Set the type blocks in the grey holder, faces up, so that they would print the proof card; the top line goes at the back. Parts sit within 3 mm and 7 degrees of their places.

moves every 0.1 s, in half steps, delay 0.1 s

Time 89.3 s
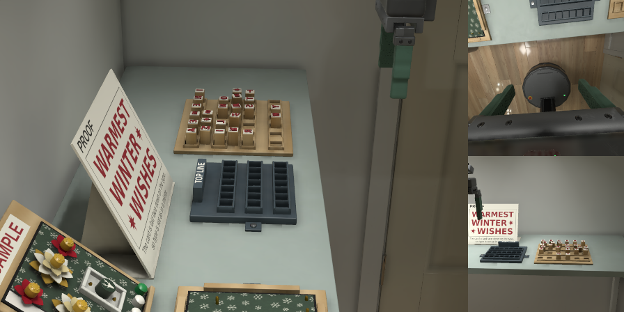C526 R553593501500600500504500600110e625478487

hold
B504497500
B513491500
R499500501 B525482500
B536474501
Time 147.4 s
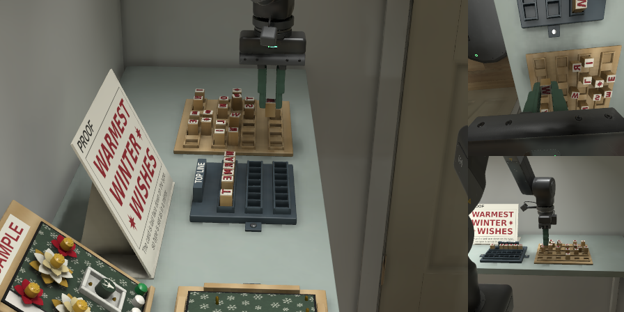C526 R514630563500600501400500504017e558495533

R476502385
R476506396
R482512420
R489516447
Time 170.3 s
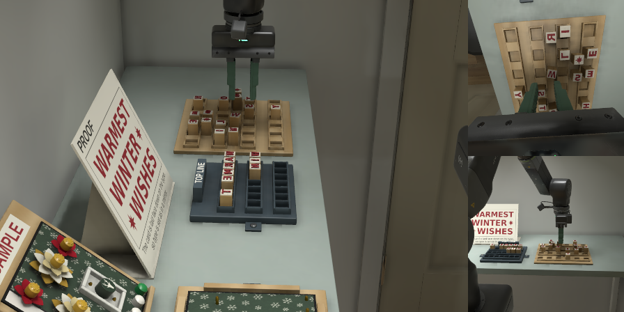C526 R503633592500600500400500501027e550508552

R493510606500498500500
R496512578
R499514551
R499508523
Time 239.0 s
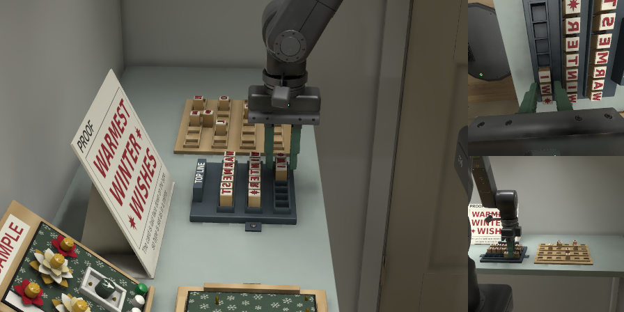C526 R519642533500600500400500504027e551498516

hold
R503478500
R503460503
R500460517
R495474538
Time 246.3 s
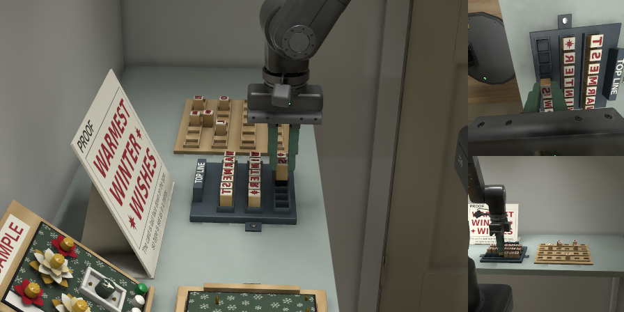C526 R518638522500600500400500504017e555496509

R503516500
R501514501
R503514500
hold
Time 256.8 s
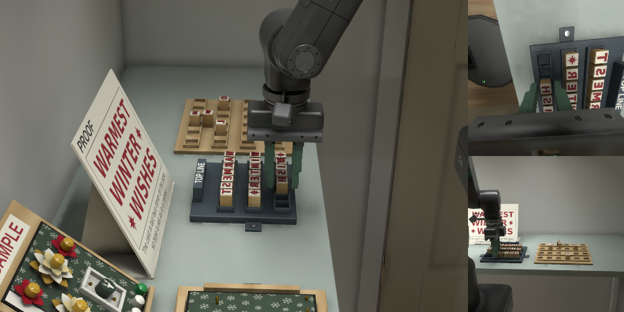C526 R518642517499600500400499504027e553498505

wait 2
R503480500
R501462501
R497462514500508500500
R485474531500520500500
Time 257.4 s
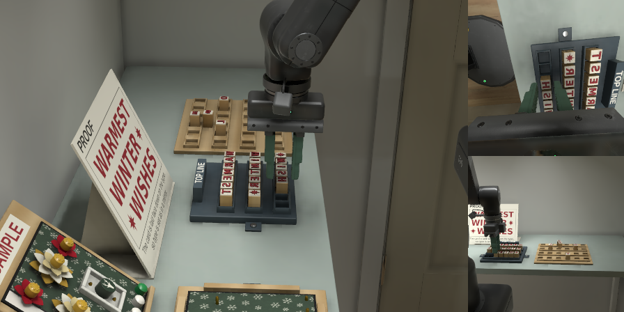C526 R518636518499600500400499506027e557494507

R472484554499536499500
R461486575500550500500
R454490591500560500500
R449494598500566500500
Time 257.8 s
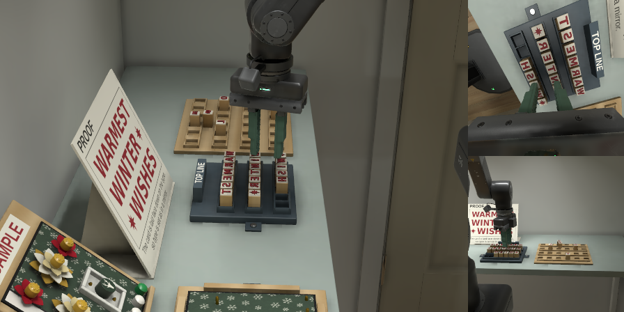C526 R510633532500600500408500539027e555495516

R448496599500566500500
R448496599501566499500
R448498599501566499500
R449500600501566501500
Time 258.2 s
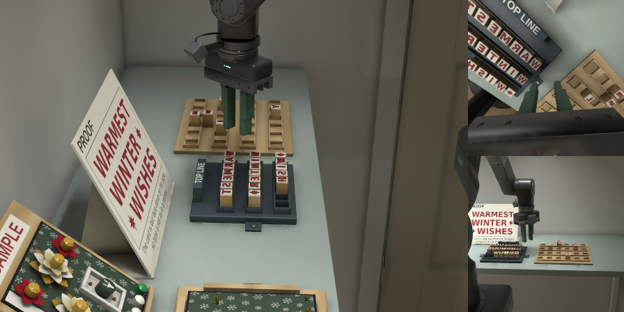C526 R498633554501600500438501578027e549501528

R449502598501566501500
R449504598501566501500
R452508592500562500500
R457510582500556500500
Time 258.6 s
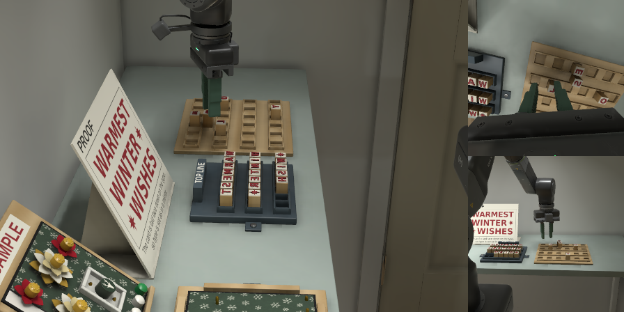C526 R487634575500600499481501598027e543510540

R467514561501542501500
R481516541501528501500
R491510520
hold
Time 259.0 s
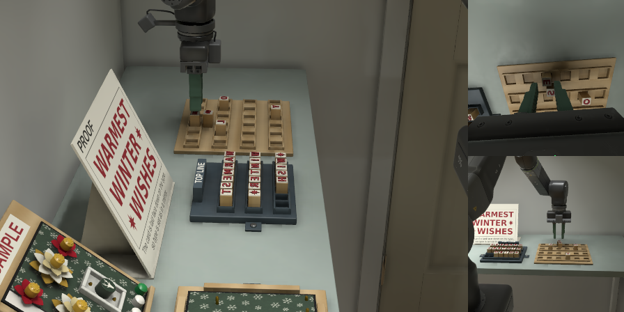C526 R482637585500600499504501600027e539516546

hold
hold
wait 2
R502496496500502500500
hold
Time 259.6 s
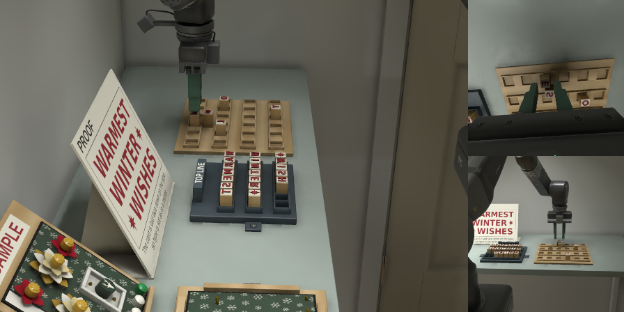C526 R482637585500600500504500600027e539516545

hold
hold
R501514499
R501528499
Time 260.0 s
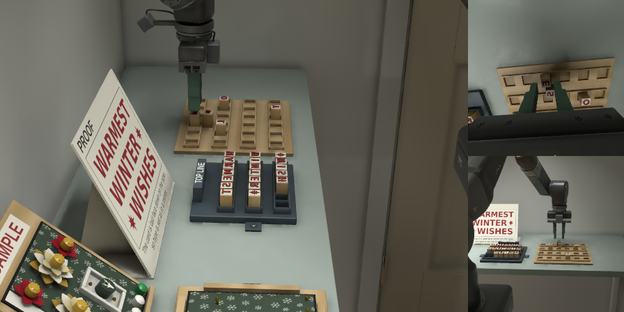C526 R482638584500600500504500600027e539517545

R501528499
R501518499500500500483
R503510497
R501504499
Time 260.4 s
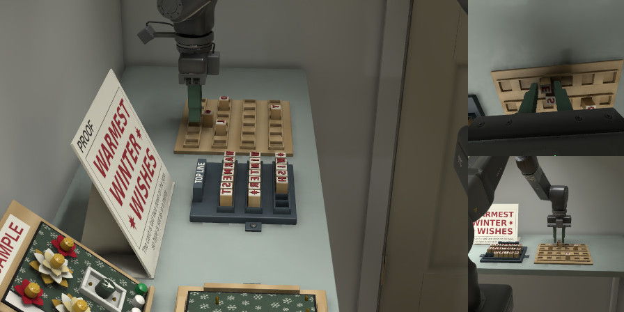C526 R482643584500600499504501600027e537520546

hold
hold
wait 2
R501498499501500501493
hold
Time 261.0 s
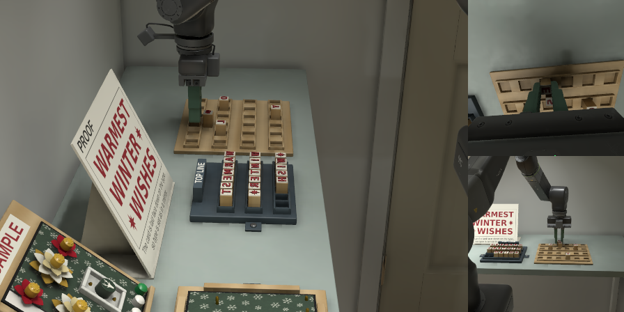C526 R482643584500600500504500600017e537520546

hold
R501486499
R501470499
R503456497
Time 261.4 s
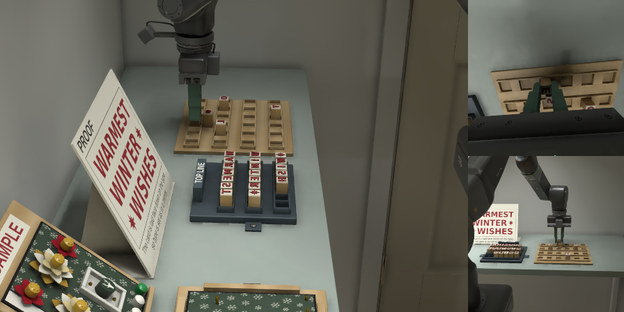C526 R482640584499600500504500600017e538518546

R504452496
R509460483500508500500
R517474465499520499500
R530482439499536499500
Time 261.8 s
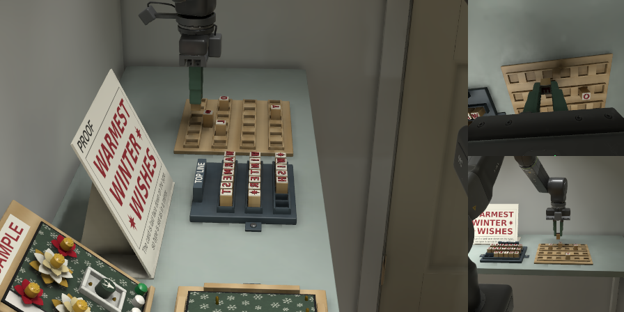C526 R484632581500600500511500599017e542512543

R542486416500550500500
R549490401500560500500
R554492394500564500500
R555494393500566500500
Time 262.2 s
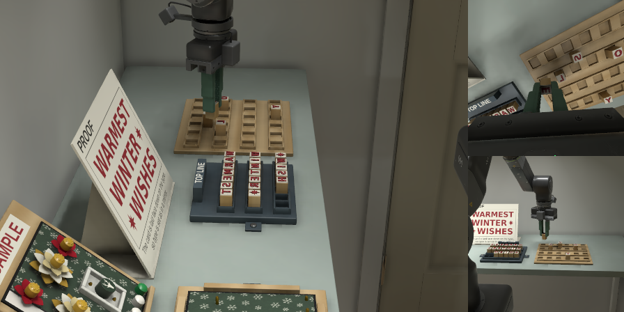C526 R493630561500600500550500586017e548503532

R555496393499566499500
R554498391499566499500
R554500391500566500500
R554500391500568500500
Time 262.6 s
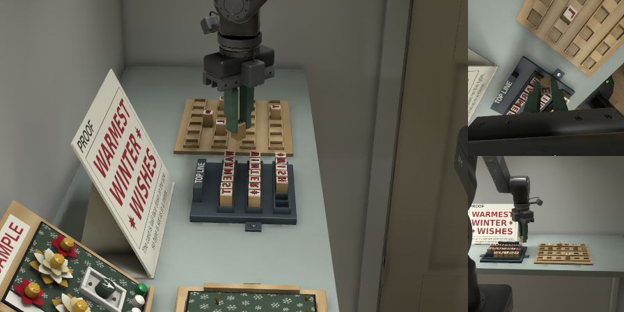C526 R504630538500600501585500553017e555496519

R554502394497566500500
R551506400497562500500
R546508409499558501500
R536510430500544500500
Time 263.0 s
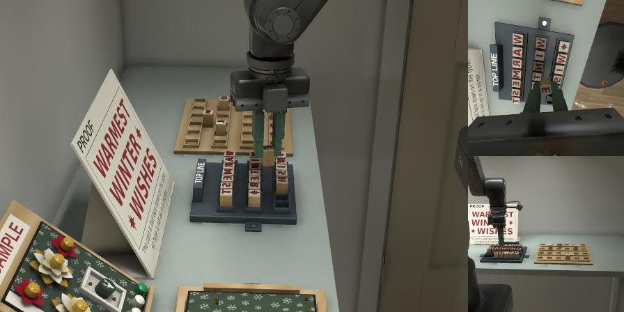C526 R515631517500600500600500510017e560492507

R525512454499528499500
R513508479497514500500
hold
hold
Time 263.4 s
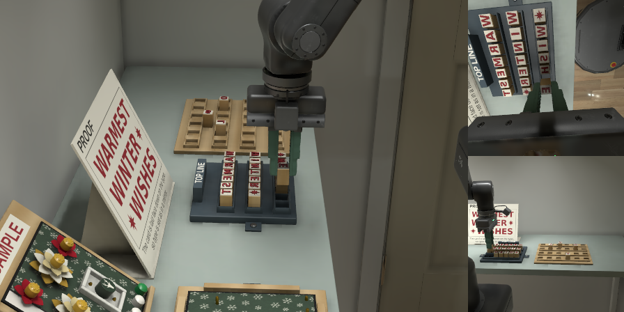C526 R518633511500600500600500496017e561492503

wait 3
R501500501
hold
R501500501
hold
hold
R501510501
R503522500
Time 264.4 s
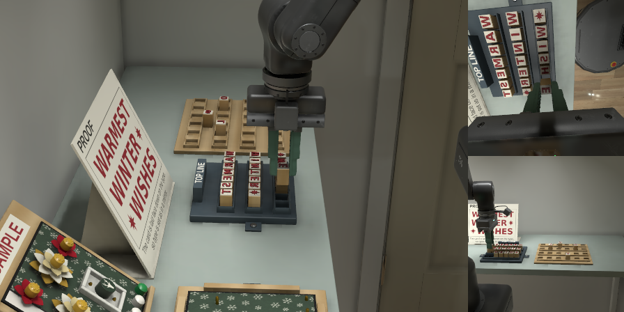C526 R518634511500600500600500496017e560493503

R501526499
R500522500
R501518501
R501516501
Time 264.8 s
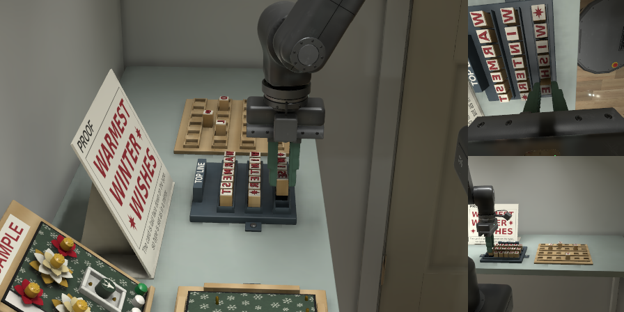C526 R518639511500600500600500496017e555496502

R503514500
R503514500
hold
hold
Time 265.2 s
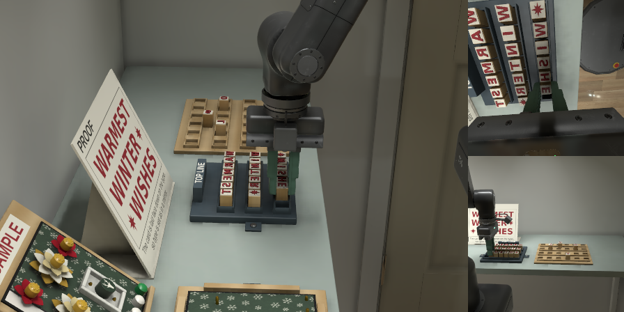C526 R518642511500600500600500496017e553498502

hold
R501498501500500500510
hold
hold
hold
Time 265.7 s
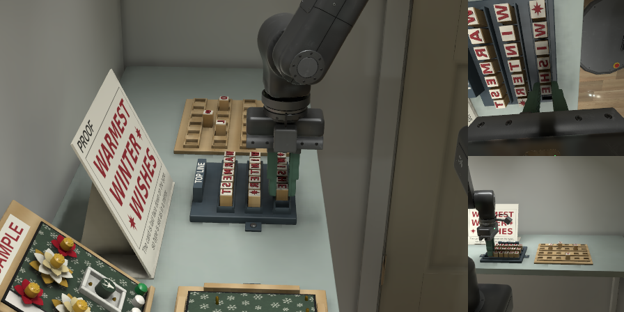C526 R518642511500600499600500496027e553498502

hold
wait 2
R503478500
R501460501
R495462515501492501500
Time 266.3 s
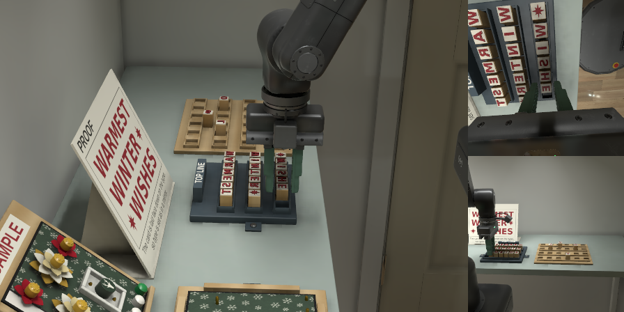C526 R518638511500600500600500496027e556495502

R488476534500480500500
R477484560500466500500
R468486583500452500500
R462488599501444499500
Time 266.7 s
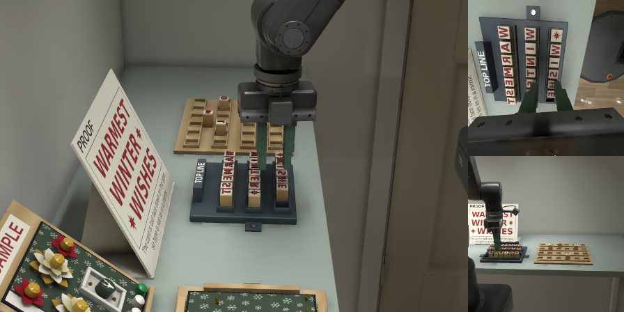C526 R513634523500600500598500520027e557494510

R459492608500438500500
R459496611501436501500
R459498611501436501500
R457498609503436500500
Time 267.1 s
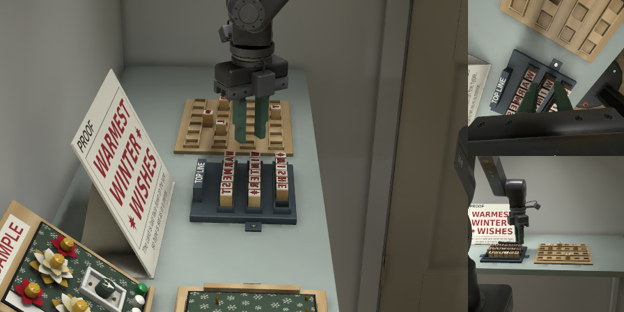C526 R504633546500600499579501561027e552498524

R457500609503436500500
R457502609500436500500
R459504608500436500500
R460508604501438501500
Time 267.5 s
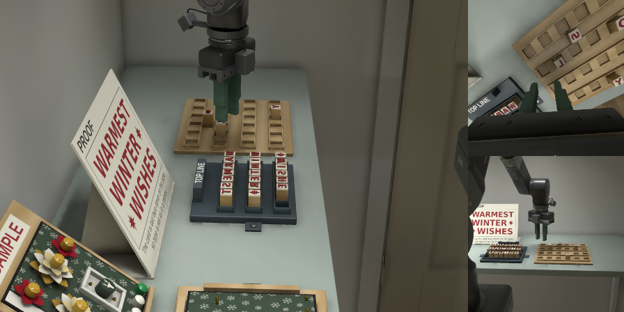C526 R495633569500600499542501591027e547505537

R464510592501444501500
R474514569501458501500
R483514543503474500500
R494510520503488500500
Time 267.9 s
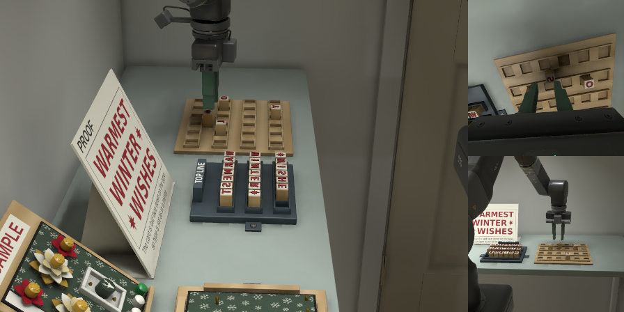C526 R488637585500600500512500599027e542513546

R497502506501496501500
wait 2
R503498497
hold
R501506499
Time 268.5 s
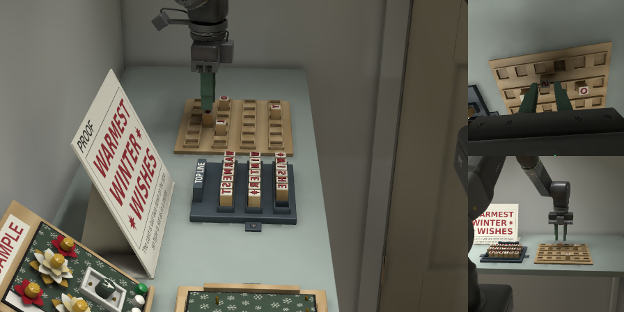C526 R488637586500600500510500599027e542514546

R501522499
R501528499
R501522499
R501512499500500500483
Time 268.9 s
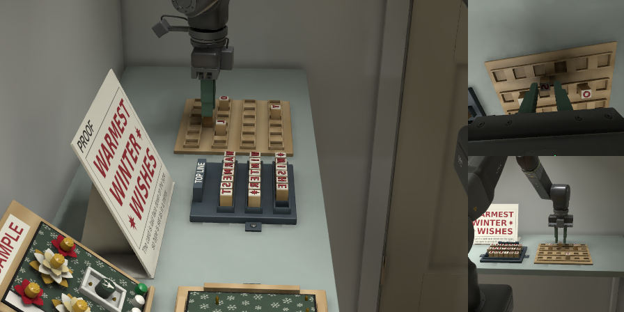C526 R488641586500600500510500599027e540516547

R503506497
hold
R501500499
hold
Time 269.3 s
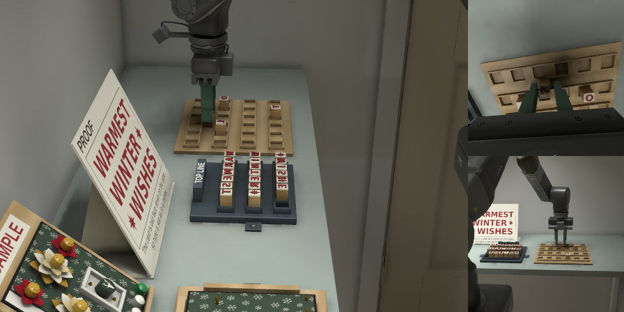C526 R488643586500600500510500599017e539517547

R501498499
hold
R501498499500500500493
hold
R501498499
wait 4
R502498496
hold
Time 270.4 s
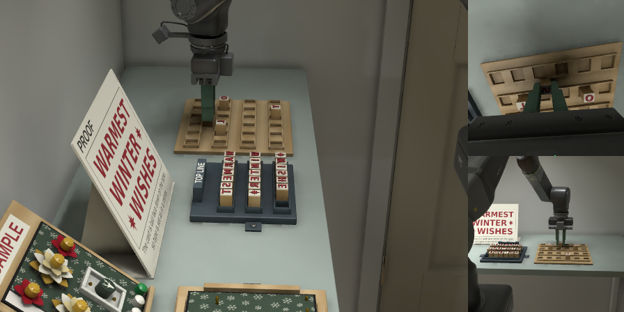C526 R488643586500600500510500599017e539517547

hold
hold
R501484499
R501470499
R501456499
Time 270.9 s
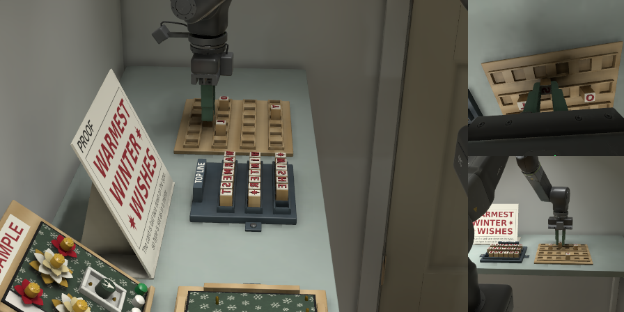C526 R488641586500600500510500599017e541515547

R504452496
R509460483500508500500
R515474464500518500500
R524484433500534500500
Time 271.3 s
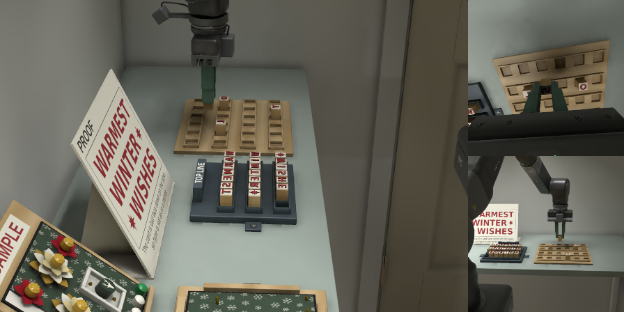C526 R489633583500600500514500599017e545510543

R535486409500548500500
R541488392500558500500
R544492384500562500500
R544496381499564499500
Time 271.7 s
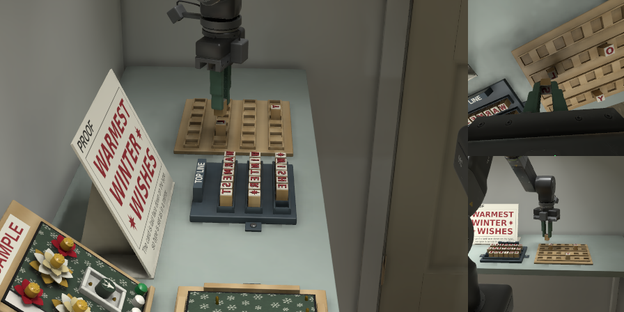C526 R496630564500600501549500587017e550501531

R544496381499564499500
R546496382499564501500
R547498381499564501500
R547502381499564501500
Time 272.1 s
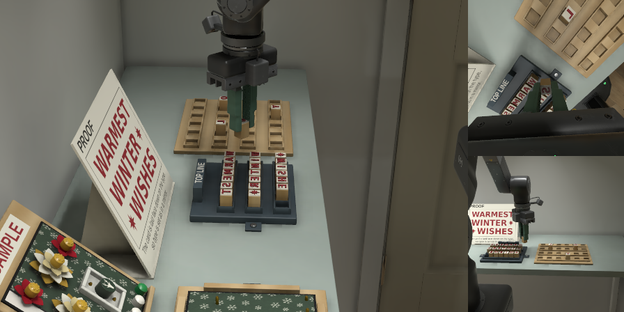C526 R505630539500600501583500556017e556495517

R544504384499564499500
R541506389499562499500
R538508401497556500500
R530510424499542501500
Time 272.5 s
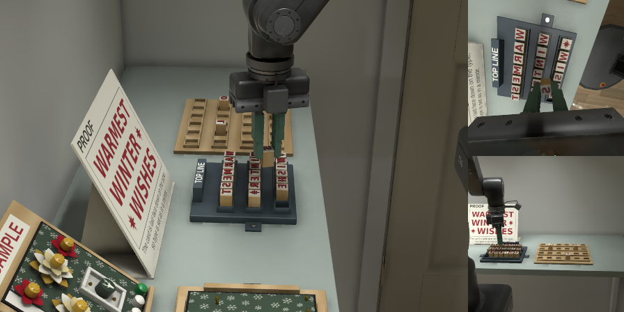C526 R514631514500600501599500513017e561492504

R520512451499526501500
R511508476499514499500
hold
hold
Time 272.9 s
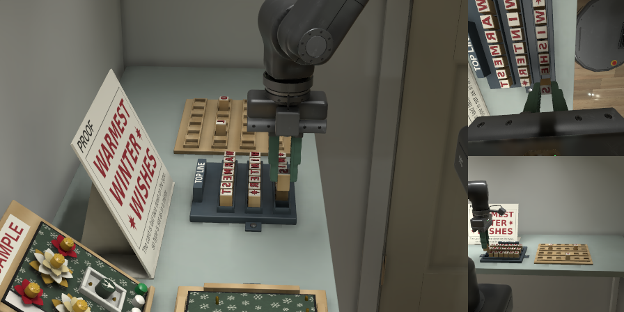C526 R518633505500600500600500496017e561493500

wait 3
R501500501
hold
R501500501
hold
hold
R501510501
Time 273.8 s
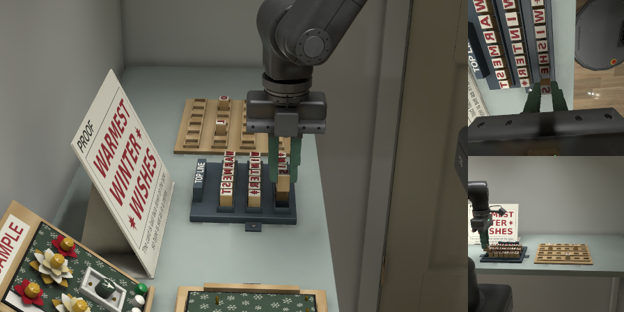C526 R518633506500600500600499496017e561493500

R500522500
R501526499
R501522499
R503518500
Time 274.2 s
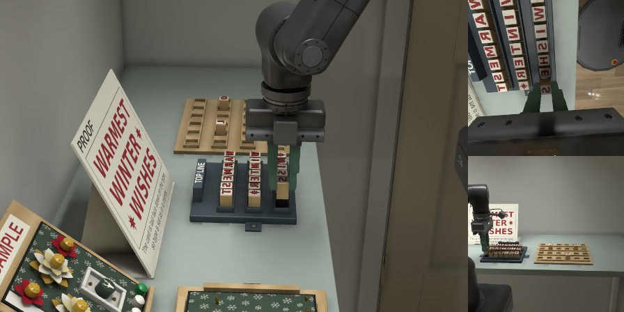C526 R518638505501600500600499496017e556496499

R501516501500500503500
R501516501
R503512500
R501506501
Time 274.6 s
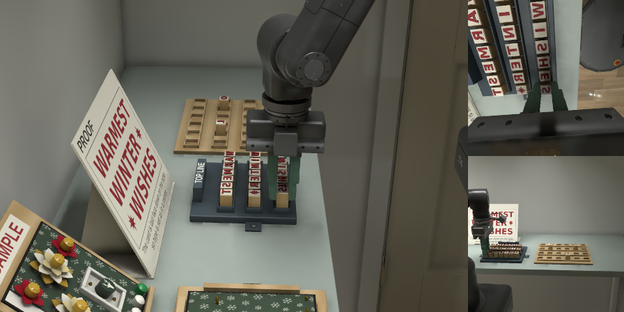C526 R518642505500600500600500496017e554498498

hold
hold
R503498500500500500510
R503496500
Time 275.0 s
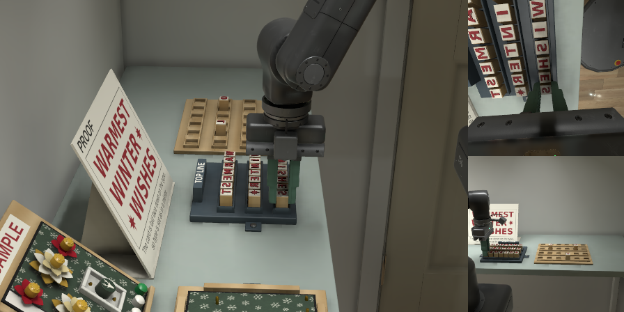C526 R518642505500600500600500496017e554498498

hold
hold
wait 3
R501478501
R501456501
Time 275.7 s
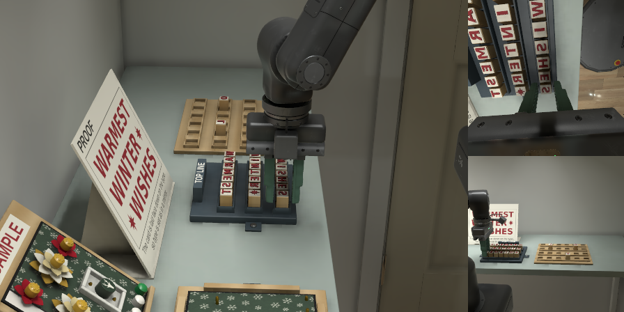C526 R518642505500600500600500496027e555497498

R498450507500500500500
R494456517
R485440531
R482418542
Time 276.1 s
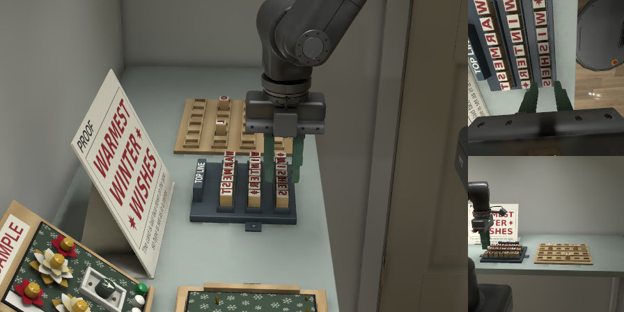C526 R517631508500600500600500496027e563491503

R480400549
R477394552
R476398550
R480408546
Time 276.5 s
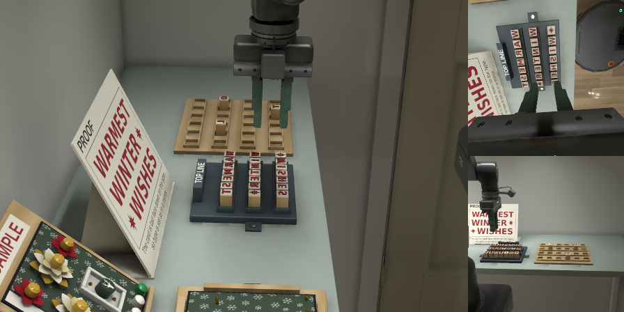C526 R512610518500600500600500496027e576484510

R485430534
R491454522
R495478510
hold
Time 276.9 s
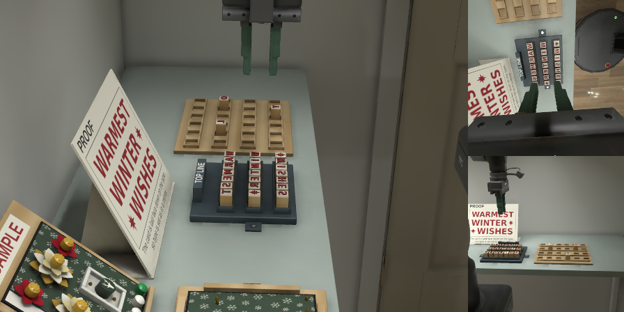C526 R509597525500600500600500496027e581481513

hold
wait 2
R501498501
hold
hold
